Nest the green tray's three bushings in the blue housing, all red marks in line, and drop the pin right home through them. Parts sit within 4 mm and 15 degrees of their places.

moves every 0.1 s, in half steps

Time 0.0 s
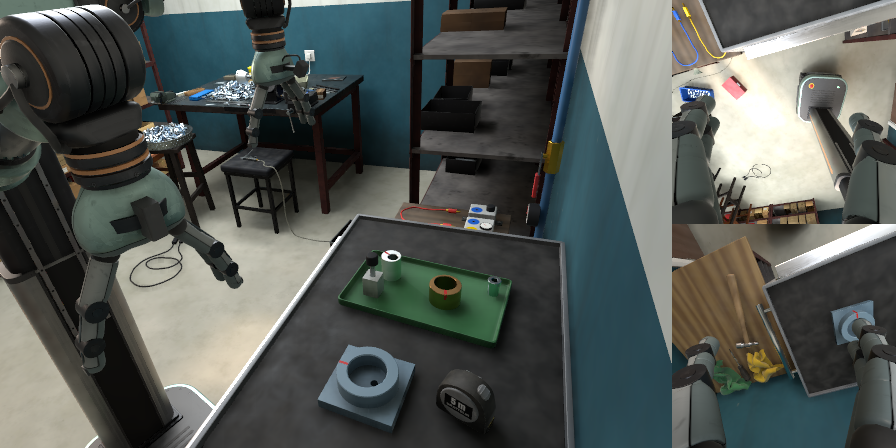C531 R455574330500600500565500576126t500425646i512574647m488574647e387541363 L470571456500600500435500424126t500575645i512426647m488426647e450491531

R496498499 L496498501
B500502496
B499508487
R496498501 B497517474
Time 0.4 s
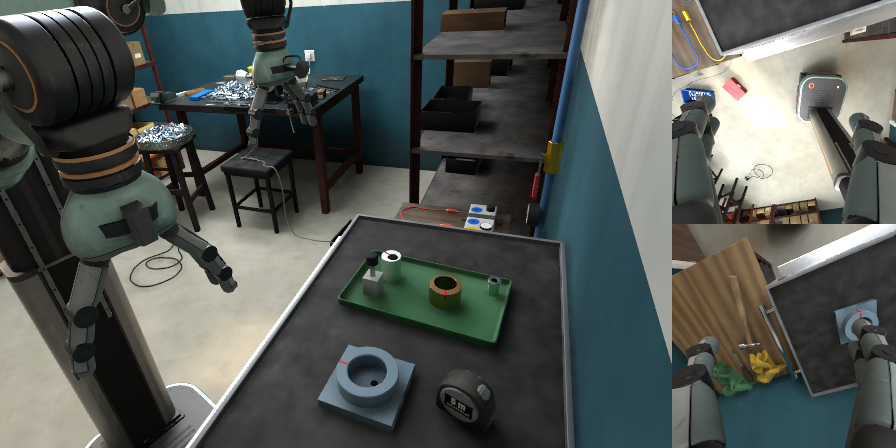C531 R453574329500600500566500575126t500425646i512574647m488574647e386541363 L471571455500600500434500425126t500575645i512426647m488426647e452490529

B496526461
B495534449
B495540440
B494544433
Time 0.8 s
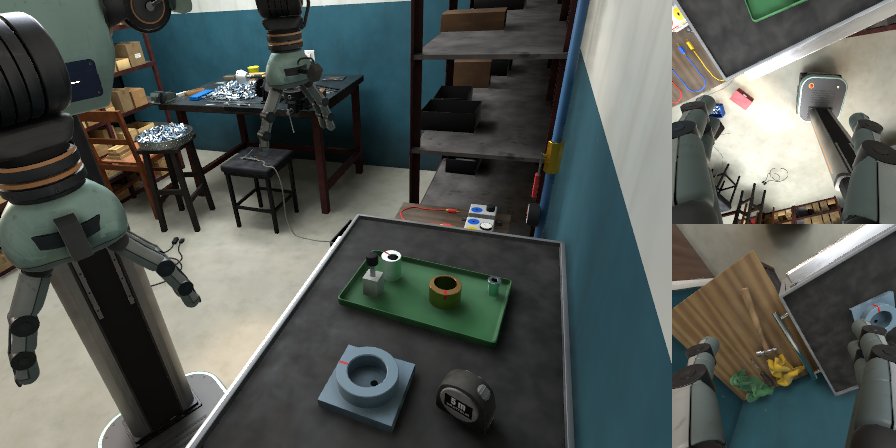C531 R442574326500600500578500563126t500425646i512574647m488574647e382541369 L480571446500600500422500437126t500575645i512426647m488426647e471490524

L499498504 B494546428
B495548425
B495550423
B495548427
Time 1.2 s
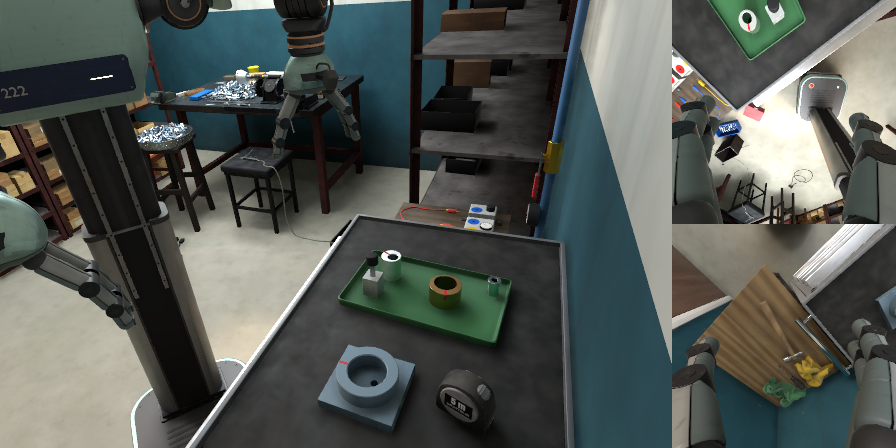C531 R425574323500600500590500544126t500425646i512574647m488574647e376541379 L489571432500600500410500456126t500575645i512426647m488426647e498490510

B495543432
B495539438
B495534447
B496527458
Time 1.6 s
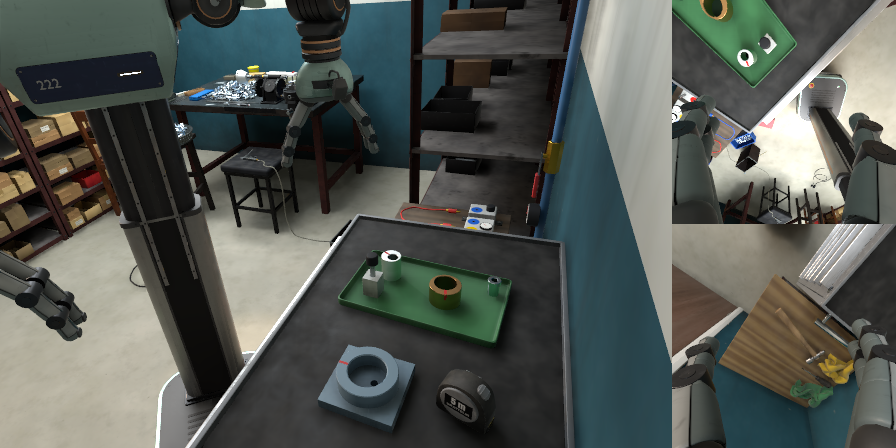C531 R412574324500600500596500527126t500425646i512574647m488574647e373541388 L495571420500600500404500473126t500575645i512426647m488426647e518490494

B498518471
B499510484
hold
hold
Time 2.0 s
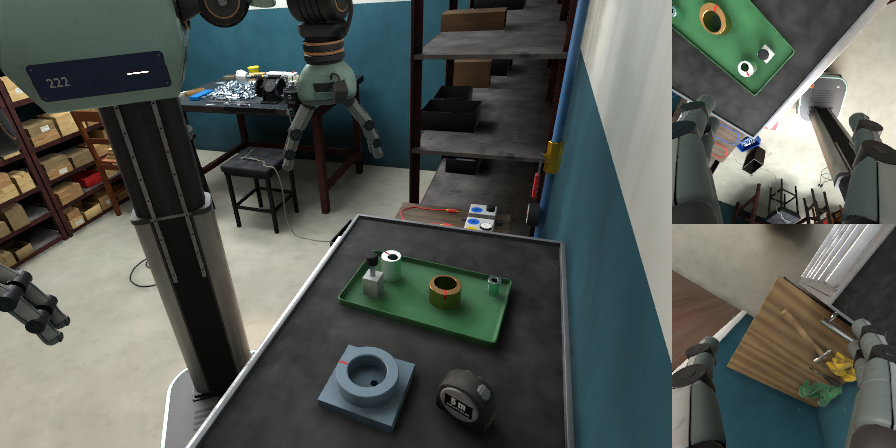C531 R409574324500600500597500523126t500425646i512574647m488574647e373541391 L496571417500600500403500477126t500575645i512426647m488426647e523490488

hold
hold
hold
hold
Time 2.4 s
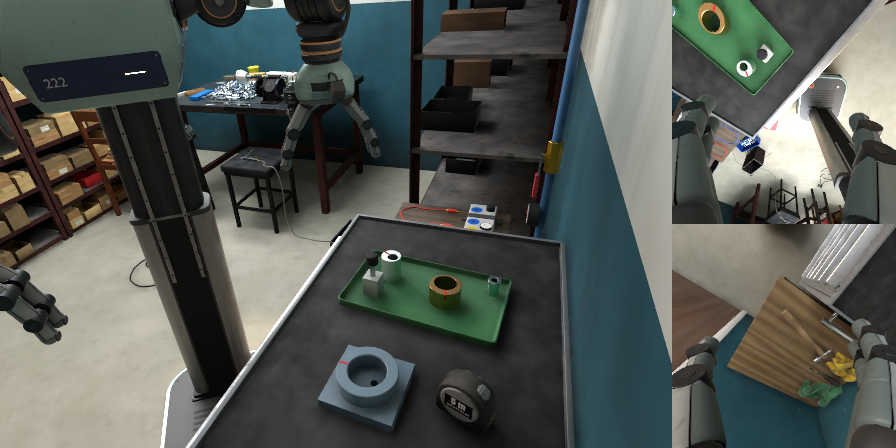C531 R408574324500600500597500524126t500425646i512574647m488574647e373541391 L495571417500600500403500477126t500575645i512426647m488426647e523491488

hold
hold
hold
hold
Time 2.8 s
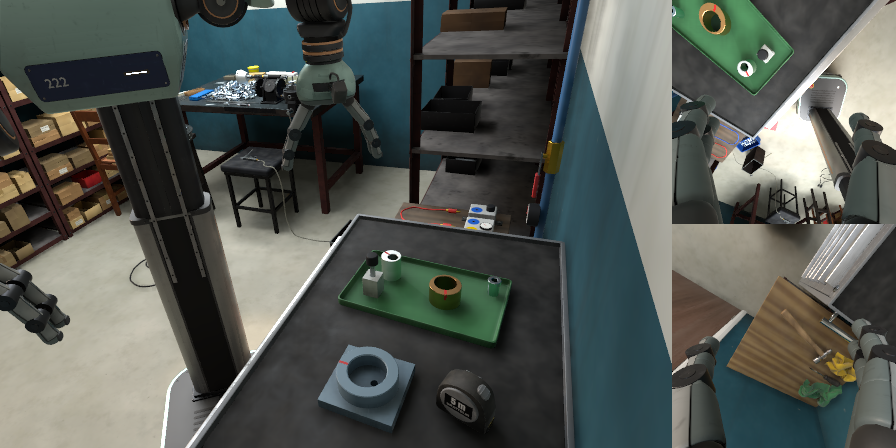C531 R409574324500600500597500524126t500425646i512574647m488574647e373541391 L495571417500600500403500477126t500575645i512426647m488426647e523490488

R497498503 L500498502
L509496496498498499500
L520496489493496498500
L532494479491496496500
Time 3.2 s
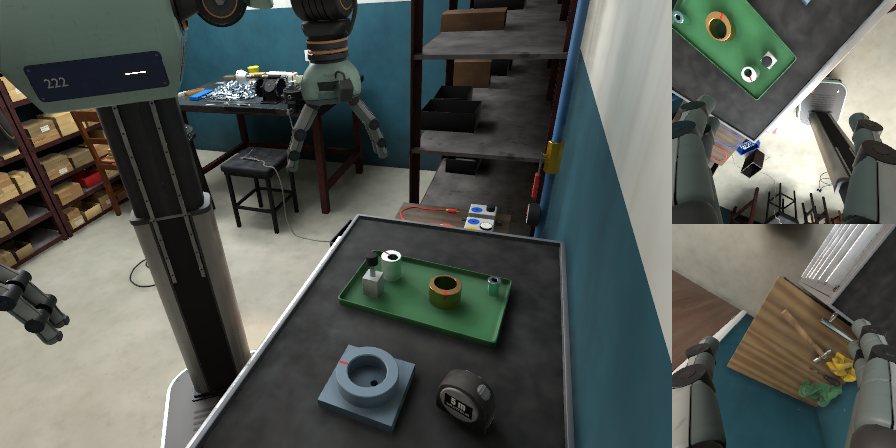C531 R409574324500600500597500524126t500425646i512574647m488574647e373541391 L498570414501600497403500475126t500575645i512426647m488426647e524493489

L543494474489494497500
L555494471486492495500
L562496468484488494500
L572498467485486491500
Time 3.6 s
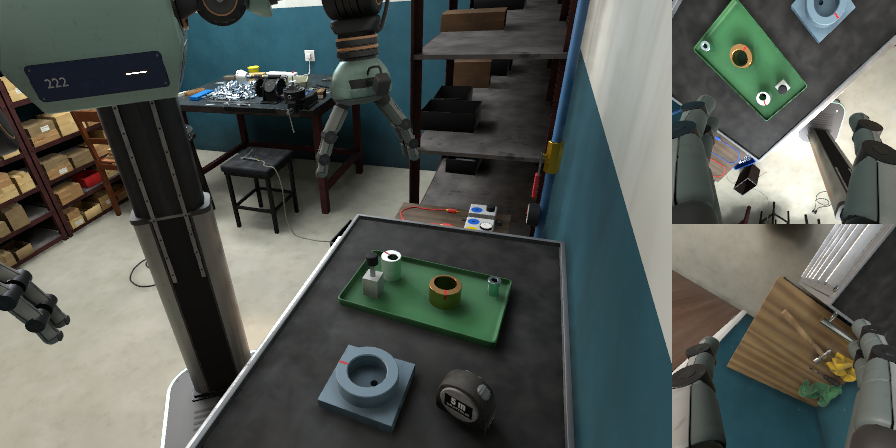C531 R409574324500600500597500524126t500425646i512574647m488574647e373541391 L511570406505599487405500468126t500575645i512426647m488426647e525505491

Re500496498 L577502472488484493500e500552502
Re500496498 L582508475488482493500e500590502
L579516480488480495500e495596495
L581526485493478496500e493592489
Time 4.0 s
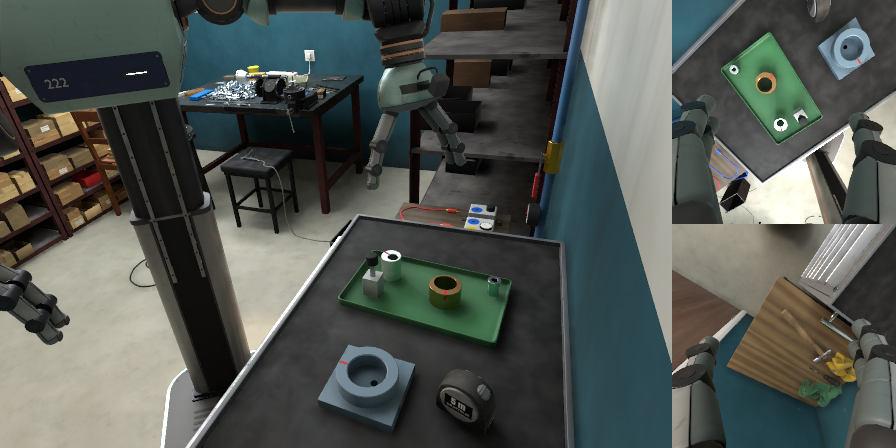C531 R409574324500600500597500524126t500425646i512574647m488574647e373541391 L530573400511597480411501455126t500575645i512426647m488426647e525519491

L574538491496478499500
L561546497500480500500
L548554500502480501500
L535560499505480505500
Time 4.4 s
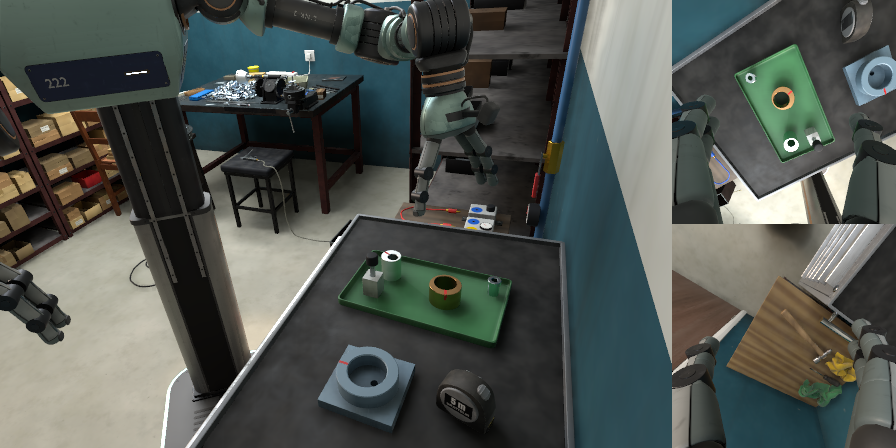C531 R409574324500600500597500524126t500425646i512574647m488574647e373541391 L543584399512598483419499442126t500575645i512426647m488426647e522537487

L523566500508482506500
L508566500510486508500
L496562499510490508500
L487558497510492508500
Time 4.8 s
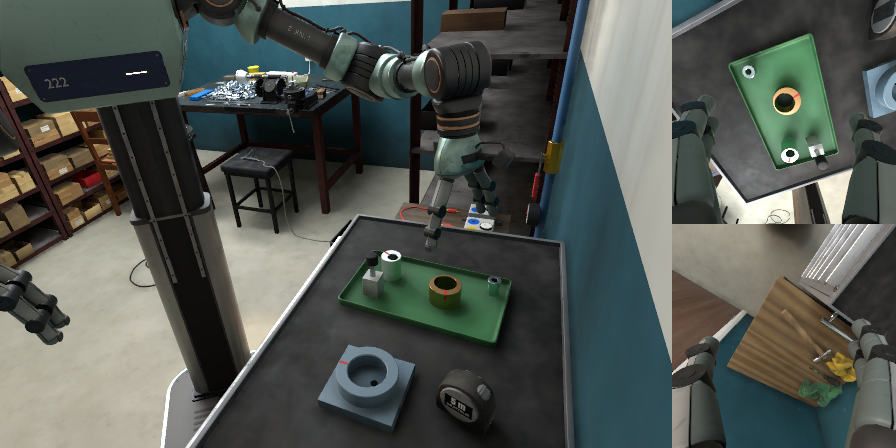C531 R409574324500600500597500524126t500425646i512574647m488574647e373541391 L545598398506599491425499434126t500575645i512426647m488426647e515552478

L483552498512492507500
L479544499510494508500
L479534497508498506500
L483526498507498504500
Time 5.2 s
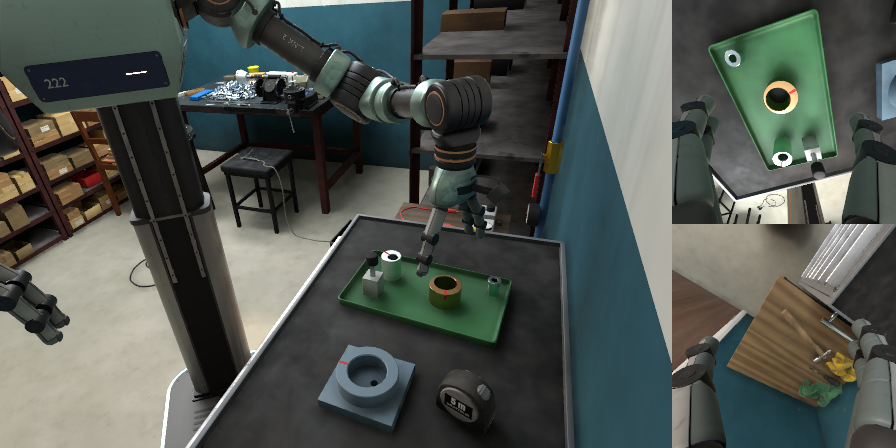C531 R409574324500600500597500524126t500425646i512574647m488574647e373541391 L541608397501600499427500432126t500575645i512426647m488426647e509560471

L487516499
hold
L497498503500500500500
hold
hold
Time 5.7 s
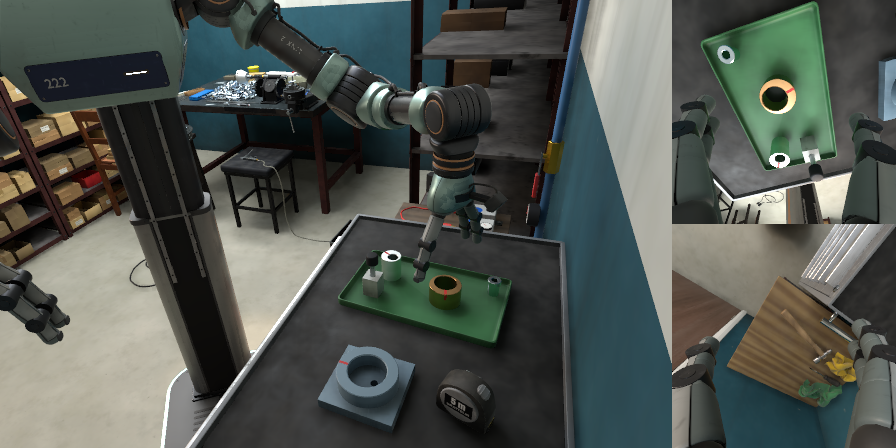C531 R409574324500600500597500524126t500425646i512574647m488574647e373541391 L540610397500600500428500431126t500575645i512426647m488426647e508562469

hold
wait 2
L495494505
hold
hold
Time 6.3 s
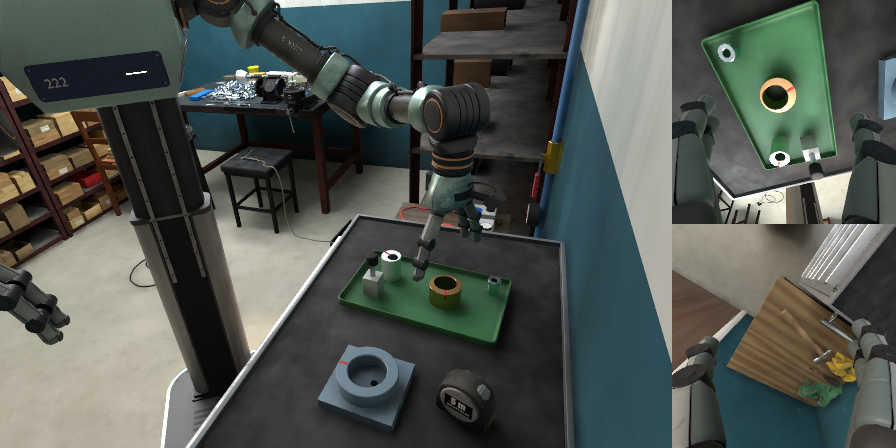C531 R409574324500600500597500524126t500425646i512574647m488574647e373541391 L540609397500600500428500431126t500575645i512426647m488426647e508562470

hold
L496510501t500493500i500507500m500507500
L494522501t500488500i500512500m500512500
L495536503t500489500i500511500m500511500
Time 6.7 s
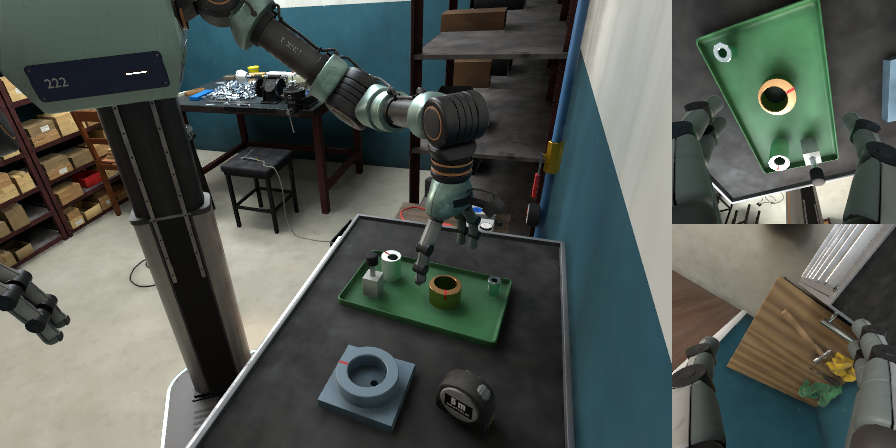C531 R409574324500600500597500524126t500425646i512574647m488574647e373541391 L540613397500600500428500431113t500566646i512436647m488436647e507563470

L497542503t500491500i500511500m500511500
L497536503t500493500i500511500m500511500
L499526502t500494500i500511500m500511500
L496512501t500494500i500511500m500511500
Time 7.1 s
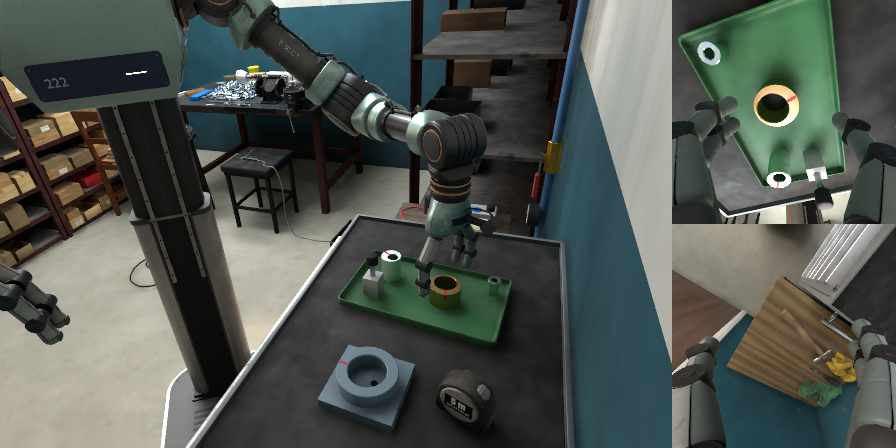C531 R409574324500600500597500524126t500425646i512574647m488574647e373541391 L540620398500600500428500431094t500558646i512447647m488447647e505565469

L496502501t500494500i500510500m500510500
Lt500493500i500504500m500504500
Lt500492500i500504500m500504500
Lt500500499i500501500m500501500
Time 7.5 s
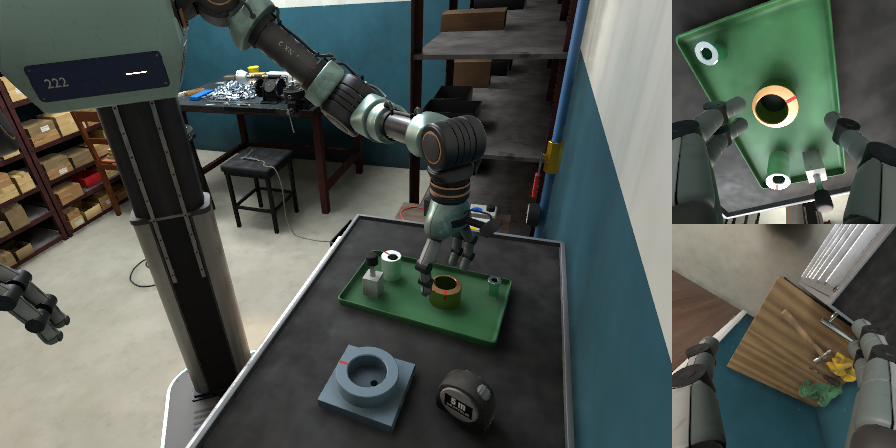C531 R409574324500600500597500524126t500425646i512574647m488574647e373541391 L540621397500600500428500431076t500549646i512456647m488456647e504566469

Lt500489500i500513499m500513499
Lt500498500i500501500m500501500
Lt500496500
L500500508
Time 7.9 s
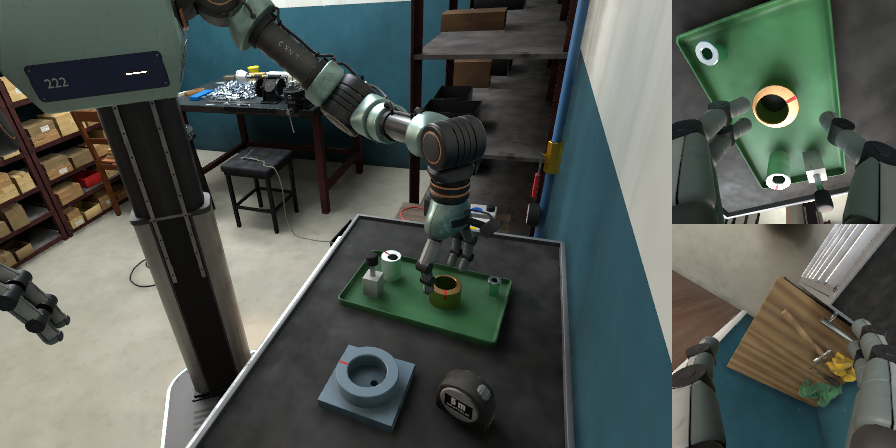C531 R409574324500600500597500524126t500425646i512574647m488574647e373541391 L540621397500600500428500431069t500544646i512458647m488458647e504566469

L503508514
L504518515
L501526510i500501500m500501500
L497526505t500499500
